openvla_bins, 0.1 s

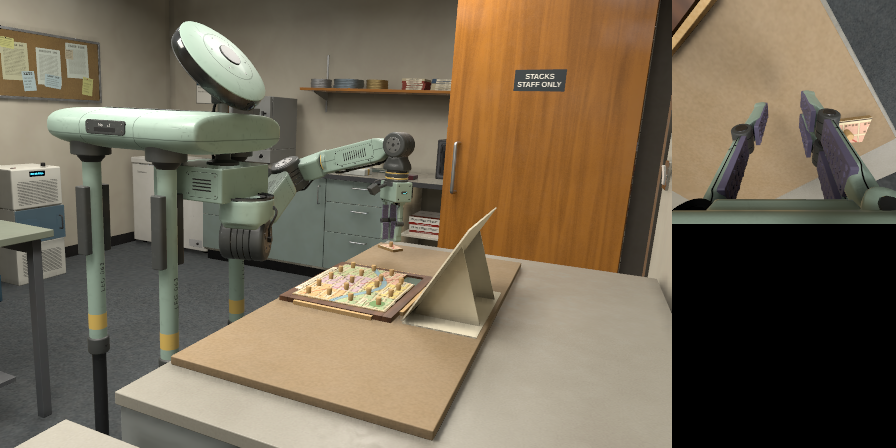R 159 27 1503, -5 98 18, -43 -19 88, 34. Base. Camera 403, 4 -98 -20

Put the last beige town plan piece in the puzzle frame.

130 124 147 128 124 127 72 128 128 128
